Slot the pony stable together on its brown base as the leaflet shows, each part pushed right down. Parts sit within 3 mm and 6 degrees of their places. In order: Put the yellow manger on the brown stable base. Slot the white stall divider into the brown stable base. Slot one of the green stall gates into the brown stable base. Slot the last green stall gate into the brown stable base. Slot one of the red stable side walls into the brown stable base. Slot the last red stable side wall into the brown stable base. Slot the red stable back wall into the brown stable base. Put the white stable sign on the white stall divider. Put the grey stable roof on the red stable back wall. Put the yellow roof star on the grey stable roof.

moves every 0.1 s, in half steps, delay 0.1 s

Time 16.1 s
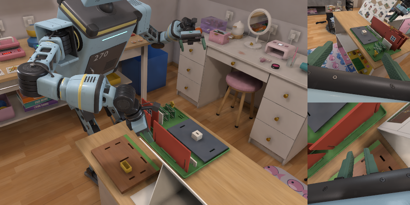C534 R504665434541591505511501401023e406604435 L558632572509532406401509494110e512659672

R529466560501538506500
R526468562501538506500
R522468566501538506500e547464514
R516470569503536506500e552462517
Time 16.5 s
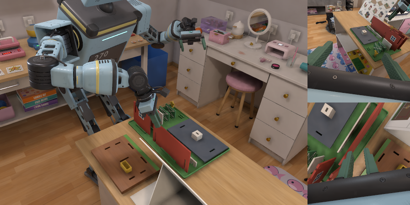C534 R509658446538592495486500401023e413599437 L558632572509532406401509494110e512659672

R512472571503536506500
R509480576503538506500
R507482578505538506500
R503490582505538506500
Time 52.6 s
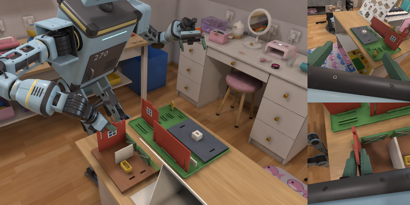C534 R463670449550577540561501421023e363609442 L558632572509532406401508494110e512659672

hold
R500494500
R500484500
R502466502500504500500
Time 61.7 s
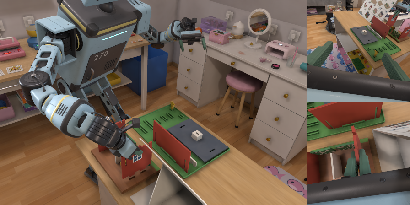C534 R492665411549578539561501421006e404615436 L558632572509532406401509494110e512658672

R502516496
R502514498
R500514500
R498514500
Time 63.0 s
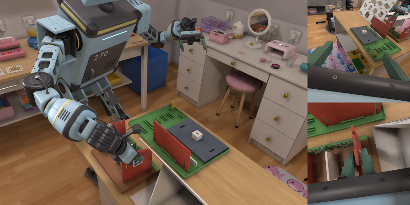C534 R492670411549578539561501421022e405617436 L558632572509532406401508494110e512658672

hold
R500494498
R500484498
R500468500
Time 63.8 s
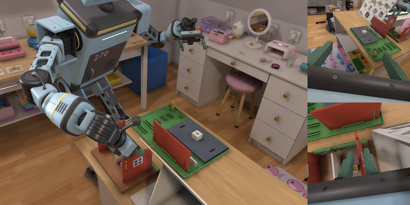C534 R492658411549578539561501421023e404611435 L558632572509532406401509494110e512658672

R512458521500522500500
R517476529500532500500
R521488532500536498500
R523494532500536498500
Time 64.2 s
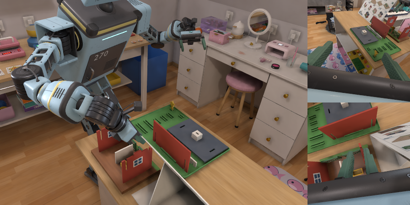C534 R495650416555578529546501411023e396608435 L558632572509532406401509494110e512658672

R523496532502538500500
R523498530502538500500
R523500528500538498500e488480501
R524498526500538498500e500482500
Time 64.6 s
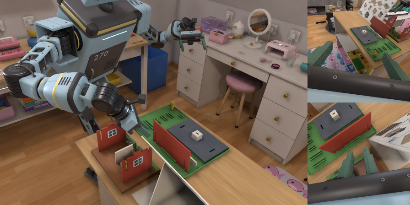C534 R500650423562578512519501402023e392605435 L558632572509532406401509494110e512658672

R524498526502538500500e508488499
R524502526502538500500e516486501
R524500524500538500500
R524500522500538500500
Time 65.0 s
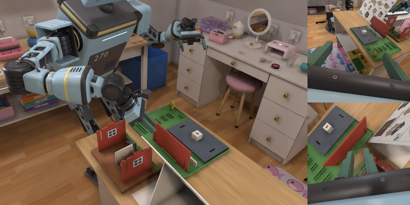C534 R506649428563577494490501401023e395602435 L558632572509532406401509494110e511658672

R524508522500538500500
R526500520500538498500
R526502518500538500500
R527502516500538500500
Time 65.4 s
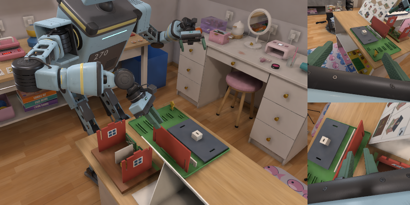C534 R510650432560577478465500406023e402601435 L558632572509532406401508494110e511658672

R527502514500538500500
R529504511500538500500e559490511
R529506509500538498500
R529506507500538500500
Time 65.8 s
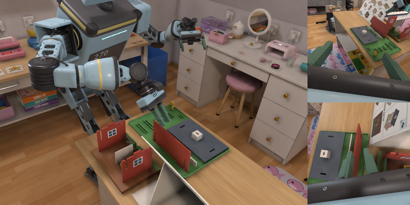C534 R517651435550577460437500422023e418600438 L558633572509532406401508494110e512658672

R531508505500536500500
R524516502500528500500
R510522499500514500500
R502518500
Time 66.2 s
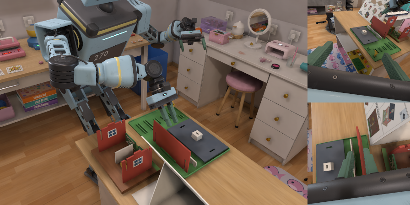C534 R523653436539577449421500439023e429602441 L558632572509532406401509494110e512658672

hold
hold
R500502500500500500500
R500512500
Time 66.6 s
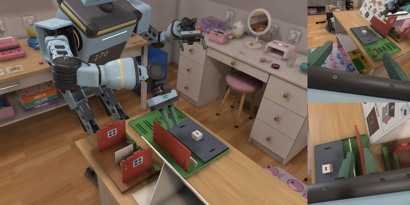C534 R523655436539577449420500440023e429603442 L558632572509532406401509494110e512658672

R500524500
R502542500
R502556500
R502562500498502502500e510524505
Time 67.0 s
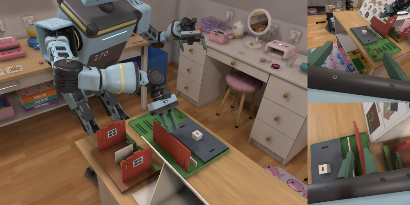C534 R523664436539577449420500440023e430607442 L558632572509532406401509494110e512658672

R502558500e508522505
R500546500500500500500e506520503
R498532498
R500516500
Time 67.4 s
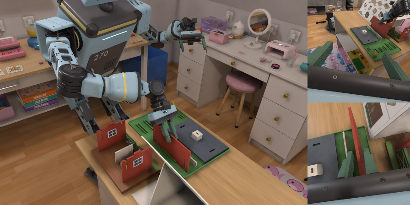C534 R523674436538577449420500440023e432611443 L558632572509532406401508494110e512658672

hold
hold
hold
R500498500500500500477
hold
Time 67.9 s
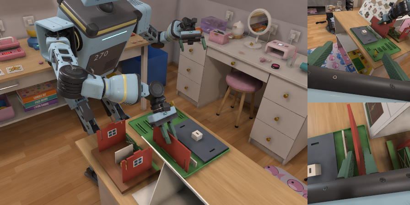C534 R523675436538577449420500440022e432612443 L558632572509532406401509494110e512658672

R500500500
hold
R500496500
R500486500
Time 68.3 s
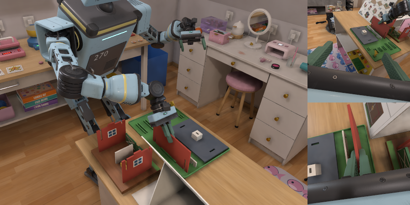C534 R523674436538577449420500440006e432612443 L558632572509532406401509494110e512658672

R498462500
R494432503
R484414505
R472408506e469448489
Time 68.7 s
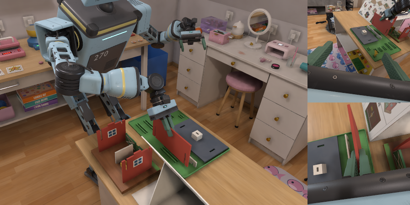C534 R522661437538577449420500440006e429606441 L558632572509532406401509494110e512658672

R457414508
R443422509
R430436508
R420448507502498500500
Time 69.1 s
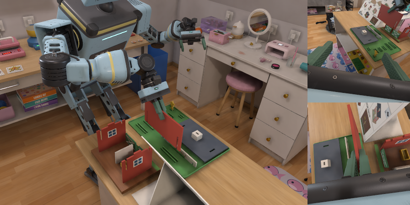C534 R510644439538577449420500440006e418597438 L558632572509532406401508494110e512658672

R412458502
R407468494
R404478486e403494495
R406484476e402500501
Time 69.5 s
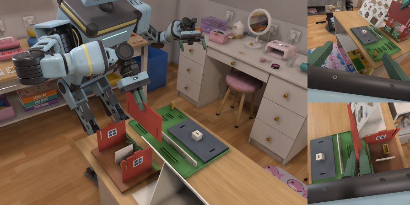C534 R490636438539577449421500439006e397595436 L558632572509532406401509494110e512658672

R410490464e396510505
R417496449
R430502436
R447508422500500500500
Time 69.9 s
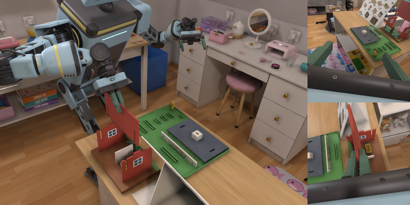C534 R472635428539577450421500439006e376599438 L558632572509532406401509494110e512658672

R468516435
R487520467
R499516492
hold
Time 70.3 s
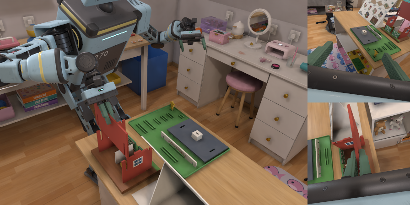C534 R468639419539577450421501439006e370602440 L558632572509532406401509494110e512658672

R500502502
hold
hold
R499510494
R499518490
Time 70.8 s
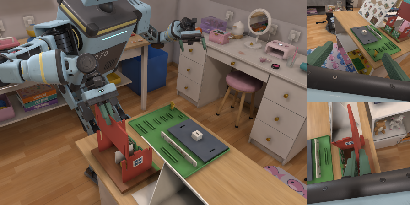C534 R468639419539577450421500439006e370602440 L558632572509532406401509494110e512658672

R499518492
R502514498
R502508502
R504508504500500500500
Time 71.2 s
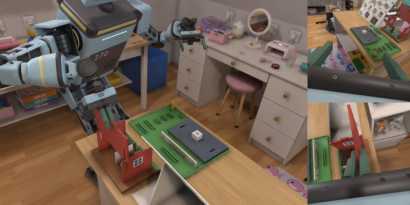C534 R468642417539577449421500439006e370603440 L558632573509532406401509494110e512658672

R507508505
R509508507
R511508507
R508508505
